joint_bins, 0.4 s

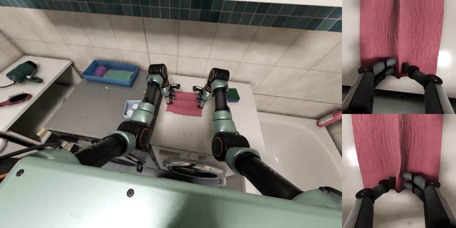R joints 37 -12 65 1 -99 7, 611 -91 870, 6 20 -98, 100 -1 6, 16, tips 0 -17 145, 12 15 146, -12 17 146. L joints 37 -11 66 6 -97 7, 613 81 870, 7 -27 -96, -100 0 -8, 15, tips 0 17 145, 12 -14 146, -12 -18 146. Torso joints 739. Base. Head 9 57. Camera 121 10 1487, 53 8 -84, 15 -99 0

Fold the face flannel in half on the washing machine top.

125 128 133 127 128 127 0 128 142 123 128 116 124 128 117 124 124 127 134 126 129 127 0 128 121 125 128 133 125 128 134 126 128 128 128 128 128 128
